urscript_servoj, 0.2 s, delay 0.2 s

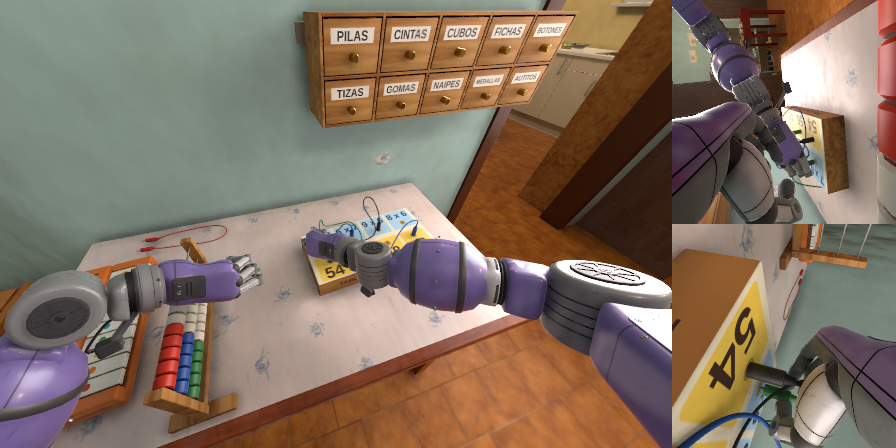R joints 91 24 -96 93 -10 -26 9, 588 82 81, 88 10 -46, -10 99 1, 4, tips 17 33 106, 18 61 107, 6 44 71, -10 41 62. L joints 7 36 20 140 75 -61 -95, 411 209 171, 83 -5 -55, 6 100 0, 12, tips 18 -28 107, 18 -66 108, 6 -44 74, -10 -40 66. Torso joints 408. Base. Camera 176 8 532, 72 7 -69, 9 -100 0
servoj([1.5804, 0.4276, -1.6779, 1.6244, -0.1686, -0.4614, 0.1648]) # right
rq_move(245) # right
set_thumb([0.017, 0.033, 0.106]) # right
set_index([0.018, 0.061, 0.107]) # right
set_middle([0.006, 0.044, 0.071]) # right
set_ring([-0.010, 0.041, 0.062]) # right
servoj([0.1265, 0.6320, 0.3432, 2.4407, 1.3044, -1.0606, -1.6614]) # left
rq_move(224) # left
set_thumb([0.018, -0.028, 0.107]) # left
set_index([0.018, -0.066, 0.108]) # left
set_middle([0.006, -0.044, 0.074]) # left
set_ring([-0.010, -0.040, 0.066]) # left
set_torso([0.408])
set_base([0.000, 0.000, 0.0000])

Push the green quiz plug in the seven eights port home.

servoj([1.8680, 0.3594, -1.8669, 1.5563, 0.5426, -0.4308, 0.2719]) # right
rq_move(230) # right
set_thumb([0.017, 0.030, 0.106]) # right
set_index([0.018, 0.064, 0.107]) # right
set_middle([0.006, 0.044, 0.074]) # right
set_ring([-0.010, 0.040, 0.066]) # right
servoj([0.1240, 0.6302, 0.3406, 2.4383, 1.3027, -1.0589, -1.6654]) # left
rq_move(225) # left
set_middle([0.006, -0.043, 0.075]) # left
set_torso([0.409])
